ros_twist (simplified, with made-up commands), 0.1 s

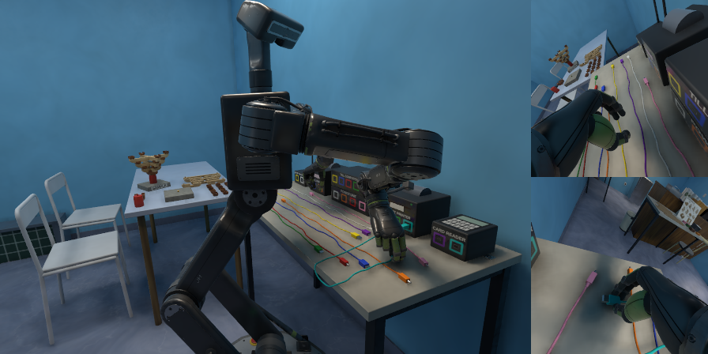R 388 -63 20, 14 1 -99, 2 -100 -1, 9, tips 11 36 124, 25 59 126, 6 60 126, -10 42 56, -22 42 51. L 211 391 96, 3 13 -99, 61 -78 -8, 27, tips 15 -26 124, 23 -68 125, 6 -68 125, -10 -40 66, -22 -39 59. Base. Camera 91 -815 444, -8 97 -24, 100 7 -5

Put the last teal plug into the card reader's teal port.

right_twist: {linear: {x: 0.000, y: 0.000, z: 0.000}, angular: {x: 0.00, y: 0.00, z: 0.00}}
right_gripper: {position: 0.015}
right_thumb: {thumb_x: -0.009, thumb_y: -0.081, thumb_z: 0.010}
right_index: {index_x: 0.000, index_y: 0.061, index_z: 0.000}
right_middle: {middle_x: 0.000, middle_y: 0.051, middle_z: 0.010}
right_ring: {ring_x: 0.000, ring_y: 0.000, ring_z: 0.000}
right_little: {little_x: 0.000, little_y: 0.000, little_z: 0.000}
left_twist: {linear: {x: 0.000, y: 0.000, z: 0.000}, angular: {x: 0.00, y: 0.00, z: 0.00}}
left_gripper: {position: 0.027}
left_thumb: {thumb_x: 0.000, thumb_y: 0.000, thumb_z: 0.000}
left_index: {index_x: 0.000, index_y: 0.000, index_z: 0.000}
left_middle: {middle_x: 0.000, middle_y: 0.000, middle_z: 0.000}
left_ring: {ring_x: 0.000, ring_y: 0.000, ring_z: 0.000}
left_little: {little_x: 0.000, little_y: 0.000, little_z: 0.000}
cmd_vel: {linear: {x: 0.000, y: 0.000}, angular: {z: 0.00}}
